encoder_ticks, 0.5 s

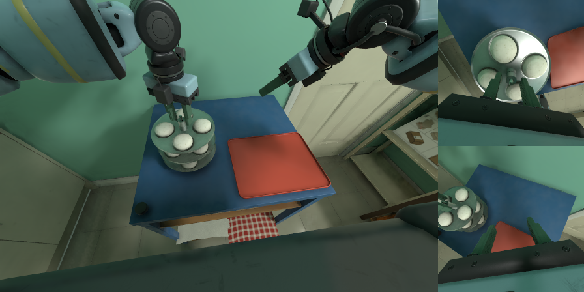R joints 128 57 -79 114 -92 69 -159, 557 -201 1034, 48 37 -80, 62 -79 1, 66. L joints 134 19 -93 87 103 -92 39, 528 56 972, 0 0 -100, -49 -87 0, 40. Torso joints 356. Base. Camera 206 -10 1249, 60 -8 -79, -13 -99 0
3509,2698,1146,3341,1000,2833,237,66,3578,2262,989,3043,3221,1000,2492,40,356,0,0,2048

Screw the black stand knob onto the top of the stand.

3509,2698,1146,3341,1000,2833,236,66,3592,2393,990,3264,3229,1017,2579,52,356,0,0,2048
